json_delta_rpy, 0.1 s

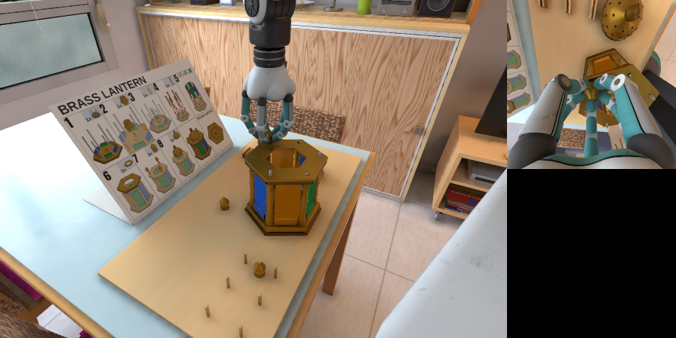R 558 -55 187, -1 0 -100, -92 40 0, 23, tips 0 -19 147, 19 -6 146, 11 16 147, -12 16 147, -18 -6 147. Camera 146 329 488, 63 -52 -58, -64 -77 -1

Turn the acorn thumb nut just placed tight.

{"arm": {"rotation": {"roll": 0.4, "pitch": 0.0, "yaw": 0.4}, "grip": 0.03, "thumb": {"thumb_x": 0.0, "thumb_y": 1.6, "thumb_z": 0.1}, "index": {"index_x": -1.4, "index_y": 0.7, "index_z": 0.0}, "middle": {"middle_x": -2.1, "middle_y": -1.4, "middle_z": 0.1}, "ring": {"ring_x": 0.7, "ring_y": -1.4, "ring_z": 0.0}, "little": {"little_x": 1.6, "little_y": 0.2, "little_z": 0.1}}}
